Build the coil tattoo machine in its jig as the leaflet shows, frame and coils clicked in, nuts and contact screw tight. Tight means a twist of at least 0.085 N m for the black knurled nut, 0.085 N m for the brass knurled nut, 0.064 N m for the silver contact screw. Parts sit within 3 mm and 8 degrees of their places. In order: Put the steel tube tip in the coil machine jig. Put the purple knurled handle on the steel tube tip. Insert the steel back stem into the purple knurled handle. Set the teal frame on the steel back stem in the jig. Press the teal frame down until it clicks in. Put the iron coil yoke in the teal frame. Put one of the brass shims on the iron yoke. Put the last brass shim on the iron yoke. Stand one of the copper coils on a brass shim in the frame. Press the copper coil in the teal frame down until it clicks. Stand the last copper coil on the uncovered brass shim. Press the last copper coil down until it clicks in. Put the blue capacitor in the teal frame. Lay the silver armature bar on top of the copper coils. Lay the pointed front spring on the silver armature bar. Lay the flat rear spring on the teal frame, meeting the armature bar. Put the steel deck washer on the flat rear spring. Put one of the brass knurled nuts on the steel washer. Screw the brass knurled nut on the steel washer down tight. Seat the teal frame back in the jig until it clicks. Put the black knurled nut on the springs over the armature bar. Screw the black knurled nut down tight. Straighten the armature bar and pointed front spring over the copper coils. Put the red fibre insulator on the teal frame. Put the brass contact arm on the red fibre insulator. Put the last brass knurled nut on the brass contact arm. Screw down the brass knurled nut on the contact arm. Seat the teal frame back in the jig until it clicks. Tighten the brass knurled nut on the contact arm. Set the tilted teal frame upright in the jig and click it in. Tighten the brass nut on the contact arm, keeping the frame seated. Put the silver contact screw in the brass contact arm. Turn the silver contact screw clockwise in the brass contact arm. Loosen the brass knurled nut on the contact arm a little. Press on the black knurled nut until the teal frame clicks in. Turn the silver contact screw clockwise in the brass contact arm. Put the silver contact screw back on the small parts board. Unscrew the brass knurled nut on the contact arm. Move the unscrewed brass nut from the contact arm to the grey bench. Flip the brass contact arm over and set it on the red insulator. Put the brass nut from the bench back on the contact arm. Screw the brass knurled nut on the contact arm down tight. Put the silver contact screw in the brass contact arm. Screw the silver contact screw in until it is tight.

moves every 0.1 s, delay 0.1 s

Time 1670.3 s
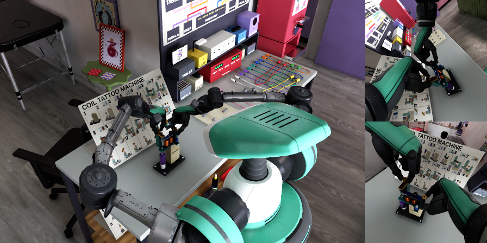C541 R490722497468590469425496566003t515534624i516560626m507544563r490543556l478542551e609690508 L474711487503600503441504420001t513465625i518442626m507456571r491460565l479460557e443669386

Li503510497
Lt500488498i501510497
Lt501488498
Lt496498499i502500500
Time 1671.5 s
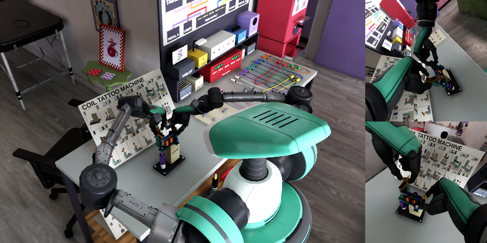C541 R490722497468590469425496566003t515534624i516560626m507544563r490543556l478542551e609690508 L474711487503600503440504420008t515469625i516436625m507456571r491460565l479460557e443669386

Lt501489498i501511498
Lt498490498i501510498
hold
Li502509498
Lt498490497i503509497
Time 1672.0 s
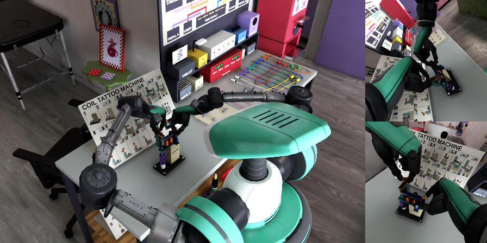C541 R490722497468590469425496566003t515534624i516560626m507544563r490543556l478542551e609690508 L474711487503600503440504420002t515465625i516441626m507456571r491460565l479460557e443669386

Lt497489497i504509497
Li504510497
Lt498488498i503510497
Lt499488498i502510497
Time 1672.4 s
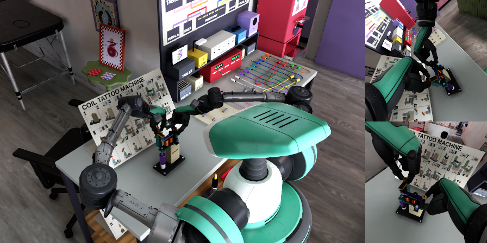C541 R490722497468590469425496566003t515534624i516560626m507544563r490543556l478542551e609690508 L474711487503600503441504420001t511465625i520442626m507456571r491460565l479460557e443669386

Lt500488498
Lt497497499i503501500
Lt495499499i504498500
Lt495500500i505497500
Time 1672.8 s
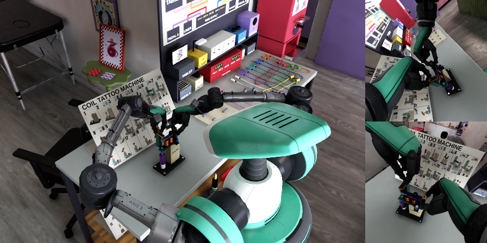C541 R490722497468590469425496566003t515534624i516560626m507544563r490543556l478542551e609690508 L474711487503600503441504420000t507463625i524445625m507456571r491460565l479460557e443669385

Lt498502500i501496500
Lt505505500i496494500
Lt510506500i490494500
Lt512506500i489495500
